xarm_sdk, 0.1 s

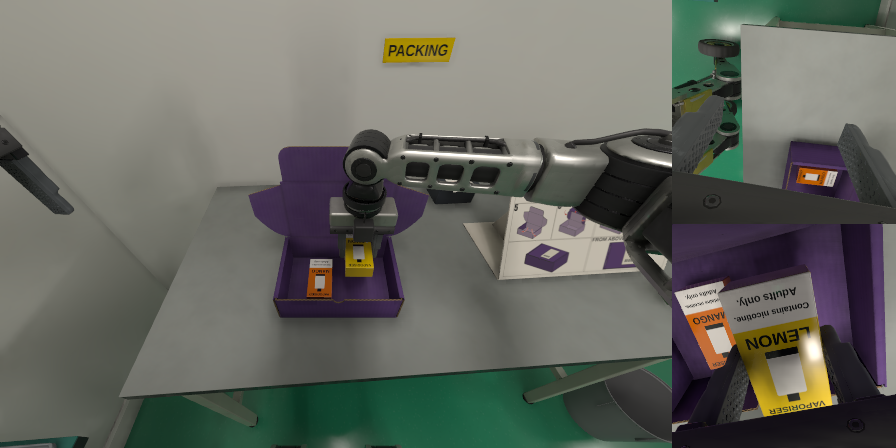R 429 -44 122, 0 0 -100, 0 -100 0, 52. L 295 341 315, 0 -1 -100, 100 -9 1, 88. Base. Head 0 45. Camera 121 0 506, 71 0 -71, 0 -100 0
right.set_servo_cartesian([429.1, -44.0, 122.2, -179.8, -0.2, -0.3])
right.set_gripper_position(402)
left.set_servo_cartesian([295.0, 340.8, 315.0, 179.7, 0.3, 84.9])
left.set_gripper_position(680)
base.move(0.0, 0.0, 0.0)
head.move(0.1, 44.9)

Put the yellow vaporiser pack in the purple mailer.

right.set_servo_cartesian([429.2, -44.1, 112.8, -179.8, -0.2, -0.3])
right.set_gripper_position(357)
